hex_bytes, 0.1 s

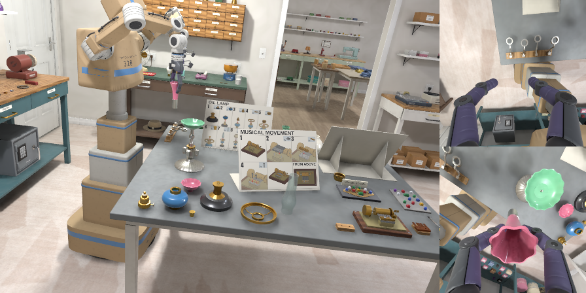R -184 375 1690, 0 100 -1, 51 -1 -86, 22, tips 0 -19 145, 0 20 146. L -214 374 2203, 0 100 1, -10 1 -100, 52, tips 0 35 145, 0 -34 146. Base. Camera 766, 4 36 93, 99 -10 0

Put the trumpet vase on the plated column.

80080F806807802800F1780080080080080080080980C8008077FD80097C80080080080080080089E73B80D
